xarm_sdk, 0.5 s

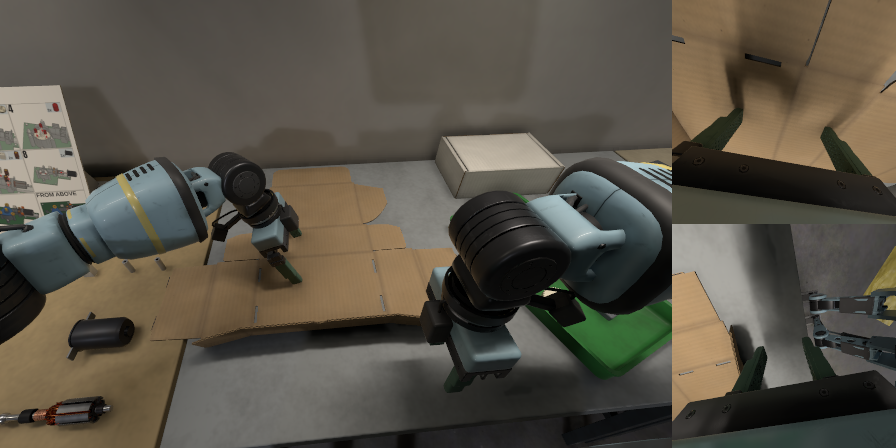R 307 -161 96, -10 0 -100, -100 0 10, 50. L 563 42 17, 0 -34 -94, 100 0 0, 109. Base. Head -5 46. Camera 176 -7 498, 69 -6 -72, -9 -100 0
right.set_servo_cartesian([306.8, -160.9, 96.5, 174.5, 0.3, -89.9])
right.set_gripper_position(387)
left.set_servo_cartesian([562.6, 42.3, 17.3, 179.9, 20.1, 90.0])
left.set_gripper_position(840)
base.move(0.0, 0.0, 0.0)
head.move(-5.0, 46.1)

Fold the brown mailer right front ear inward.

right.set_servo_cartesian([337.5, -164.4, 28.0, 180.0, 0.2, -89.9])
left.set_servo_cartesian([560.4, 40.4, 2.3, 179.3, 20.2, 89.8])
left.set_gripper_position(850)
